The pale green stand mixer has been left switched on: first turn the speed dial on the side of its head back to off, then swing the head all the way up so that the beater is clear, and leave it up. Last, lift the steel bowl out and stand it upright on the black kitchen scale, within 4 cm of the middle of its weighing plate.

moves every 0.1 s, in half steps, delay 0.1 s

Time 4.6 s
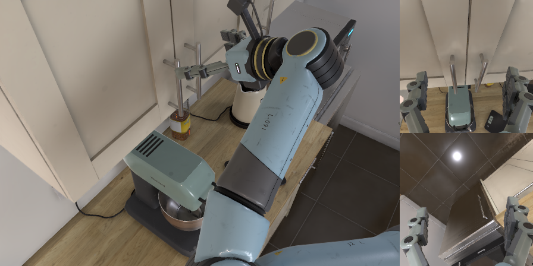C550 R682716436501600500402501479104e697684362 L498596377435543562569500572104e503607278

hold
hold
hold
hold
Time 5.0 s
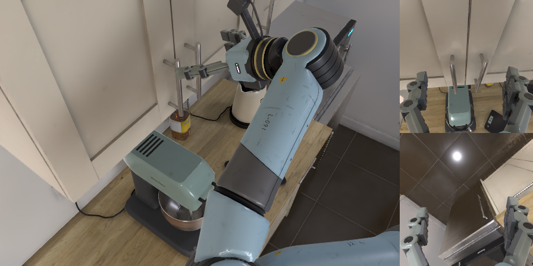C550 R682716436501600500402501479104e697684362 L498596377435543562569500572104e503607278

hold
hold
hold
hold
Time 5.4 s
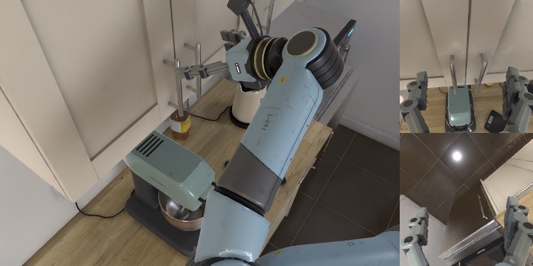C550 R682716436501600500402501479104e697684362 L498596377435543562569500572104e503607278

hold
hold
hold
hold
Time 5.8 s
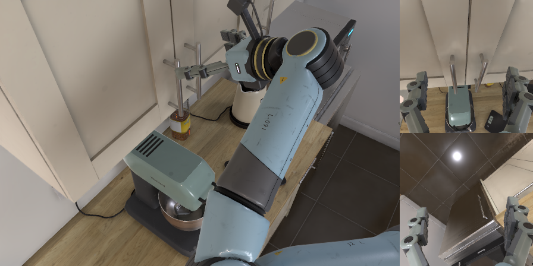C550 R682716436501600500402501479104e697684362 L498596377435543562569500572104e503607278

hold
L512506510504502495500e503490492
L523514519512506487497e501492497
L539524532517508480500e500502500
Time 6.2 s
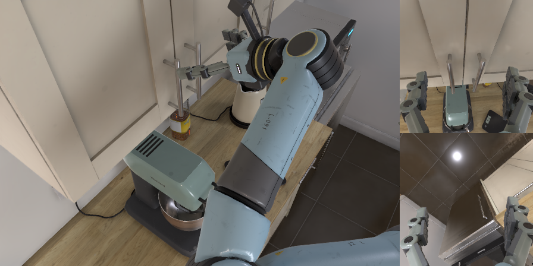C550 R682716436501600500402501479104e697684362 L500597378437543564570496572104e503606277

L550532544523512475496e497504508
L556536552526514471500e495546530
L562540556528514468500e494578541
L562540560529516465500e497568533
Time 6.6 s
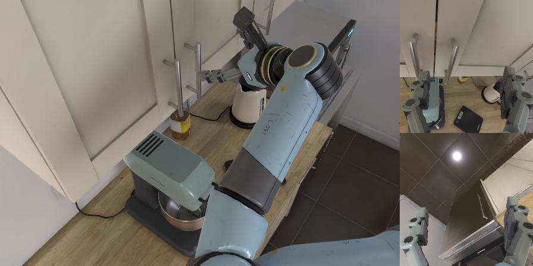C550 R682716435501600500402501479104e696685362 L510604388451542576572470562098e503611280

L560540559529516465495e502564526
L556538557530518467500e506562521
L553538556530518467497e511570521
L548538554529518465500
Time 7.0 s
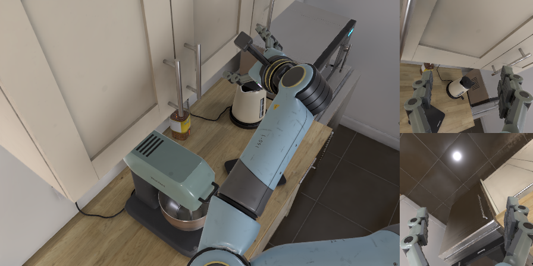C550 R682716435501600500402501479104e696685362 L523614401471534590567440544092e503626286

R501498502 L543536554532518466497
L538536548532516466500
L534534543532516466500
L529534539533516467500
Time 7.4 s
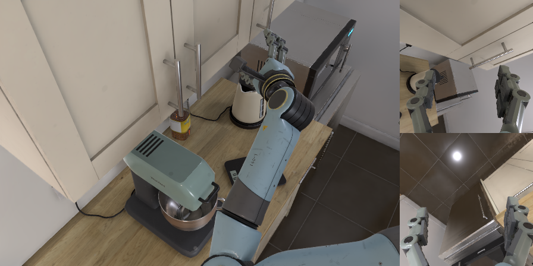C550 R682716436501600500402501479104e697684362 L531621411488519597554419522087e508645290

L524536535533514467495
L518536531533512467500
L514534527534510469500
L510532520532508470500
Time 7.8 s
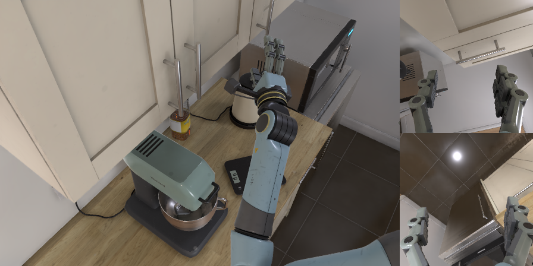C550 R682716436501600500402501479104e697684362 L536628419501496600533406496082e520666292

L507528514530508471496
L505524509527504475500
L501520506525502478500
L498518505521502480500
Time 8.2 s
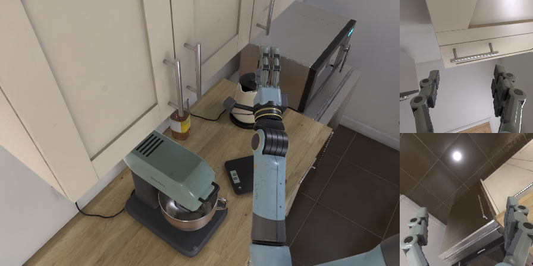C550 R682716436501600500402501479104e697684362 L538635423502470595509405470078e535681294

L497518504521500480497
L496518502521498480500
L496518502520498478500
L494518501522498477500
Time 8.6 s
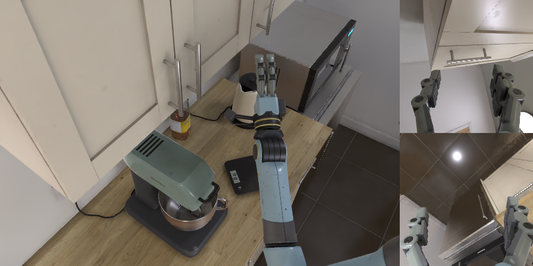C550 R682716436501600500402501479104e697684362 L537639424498456590497410456075e546688296

L491520500524498477496
L491522500527496473500
L488524499529494469500
L485526497530494467500
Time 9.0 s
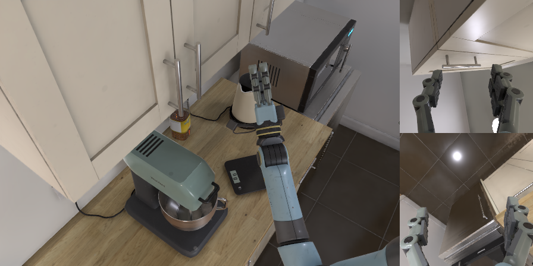C550 R682716436501600500402501479104e697684362 L535644424484440579480424438071e557693301

L482526496531492464495
L479526495530492462500
L478524496530492462500
L476526497528490463500
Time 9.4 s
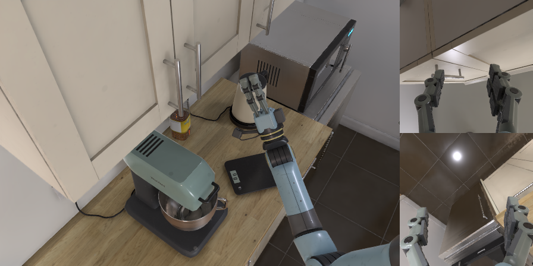C550 R682716436501600500402501479104e697684362 L531649423466431564467445423066e569695309

L473524496528490463495
L473524496527490461500
L472524494527490461500
L470524495527488461500
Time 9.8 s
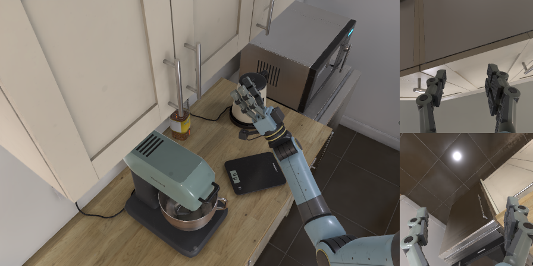C550 R682716436501600500402501479104e697684362 L525655422442432546461473412061e577694318

L470524495527488461500
L471526497527490461500
L469526496527490461500
L469526496527488461500
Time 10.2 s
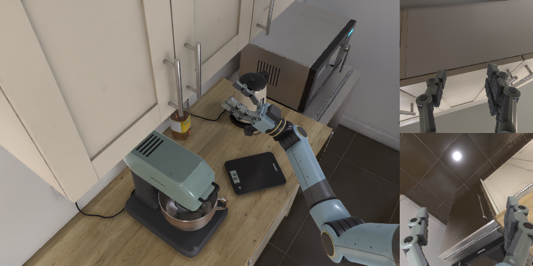C550 R682716436501600500402501479104e697684362 L518662421419447525466507406061e581691327

L470528495527488461500
L471528497527488461500
L471528497526488459500
L471528497527488461500
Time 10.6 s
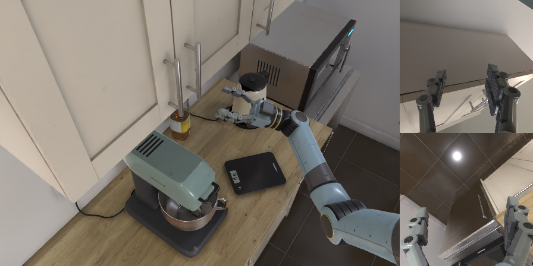C550 R682716436501600500402501479104e697684362 L511668420405469508481535409061e582686336

L471528497527488461500
L470528498527488461500
L470528498527488461500
L471528497527488461500
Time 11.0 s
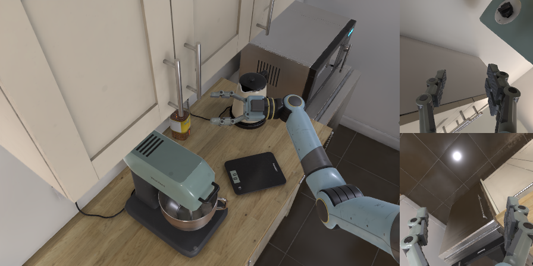C550 R682716436501600500402500479104e697684362 L504675420400497496502557418061e579681343

L472528498527488461500
L472530498527488461500
L472530498526486462500
L474530498526486462500
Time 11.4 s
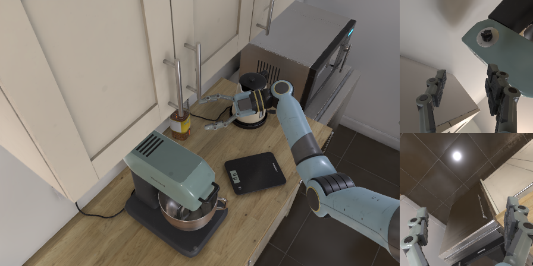C550 R682716436501600500402500479104e697684362 L498682419404527489527568432061e573675348

L475526499527488461500
L479524499525490465500
L483520497520490469500
L487514497515492477500
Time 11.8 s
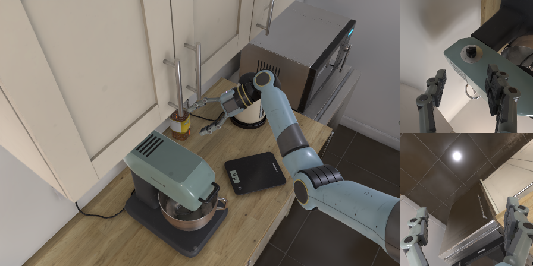C550 R682716436501600500402500479104e697684362 L493687419416553488551569449061e565670350

L491508500511496486500
L496504500505498493500
hold
hold
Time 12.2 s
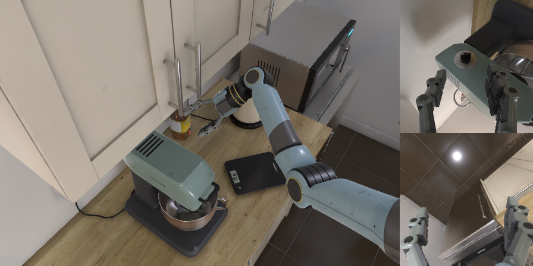C550 R682716436501600500402501479104e697684362 L491689419422562490560567456061e561668351

hold
hold
hold
hold
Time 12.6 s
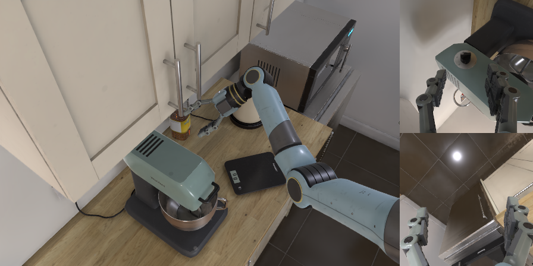C550 R682716436501600500402501479104e697684362 L491689419422562490559567456061e561668351

hold
hold
hold
hold
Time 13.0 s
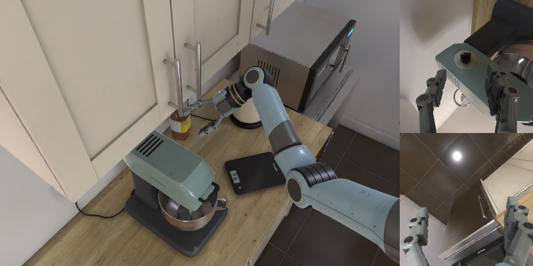C550 R682716436501600500402501479104e697684362 L491689419422562490559567456061e561668351

hold
hold
hold
hold
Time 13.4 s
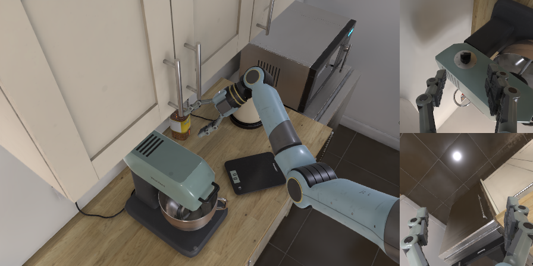C550 R682716436501600500402501479104e697684362 L491689419422562490559567456061e561668351

hold
hold
hold
hold
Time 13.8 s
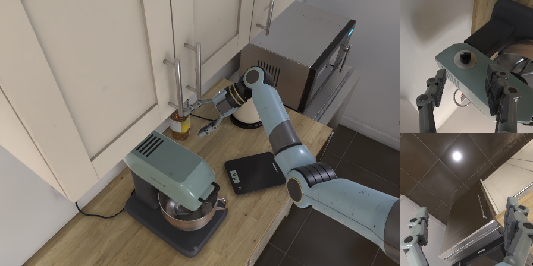C550 R682716436501600500402501479104e697684362 L491689419422562490559567456061e561668351

hold
hold
hold
hold
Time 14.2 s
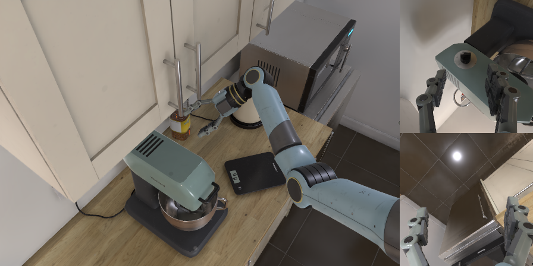C550 R682716436501600500402501479104e697684362 L491689419422562490559567456061e561668351

hold
hold
hold
hold
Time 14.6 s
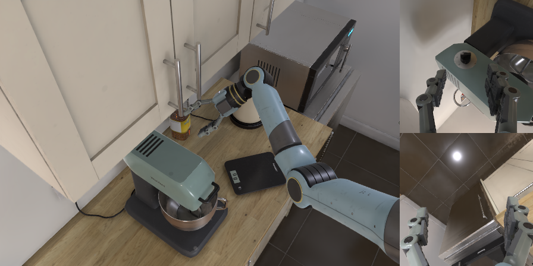C550 R682716436501600500402501479104e697684362 L491689419422562490559567456061e561668351

hold
hold
hold
hold
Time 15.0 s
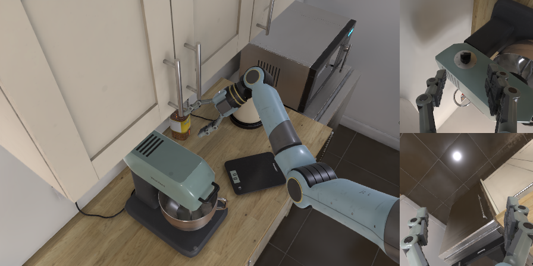C550 R682716436501600500402501479104e697684362 L491689419422562490559567456061e561668351

hold
hold
hold
hold
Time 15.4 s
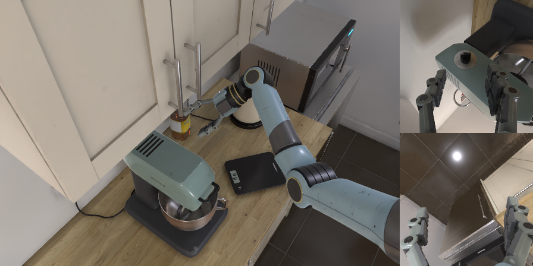C550 R682716436501600500402501479104e697684362 L491689419422562490559567456061e561668351

hold
hold
hold
hold
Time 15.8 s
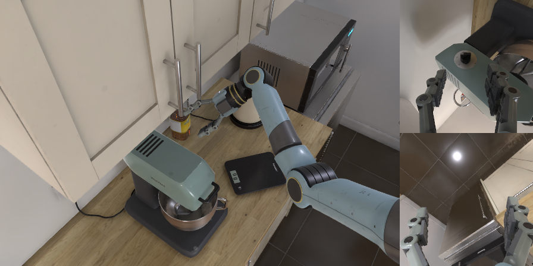C550 R682716436501600500402501479104e697684362 L491689419422562490559567456061e561668351

hold
L499502498500500500497
L487510497
L471522497500500500496
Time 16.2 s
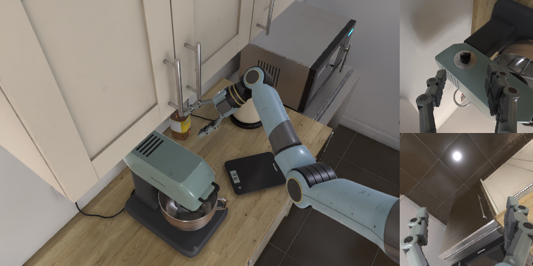C550 R682716436501600500402501479104e697684362 L491689419422562490559567456061e561668350

L454534494
L446542492502498499497
L444544491
L447542493
